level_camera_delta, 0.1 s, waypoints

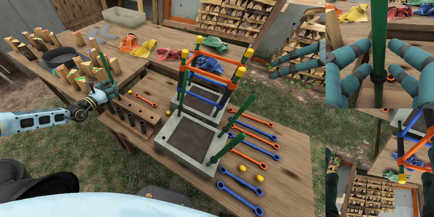R 378 206 282, 17 87 47, -97 7 22, 112, tips 19 -66 131, 19 66 131, -19 66 131, -19 -66 131. L -263 449 496, 45 10 89, 89 0 -45, 19, tips 18 18 131, 19 -18 131, -19 -18 131, -19 19 131. Base. Camera 631, 0 80 60, 100 0 0

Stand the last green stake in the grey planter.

R500500499499501500500t500500500i500500500r500500500 L500500502501500500488t500493500i500506500m500506500r500495500 B500500500
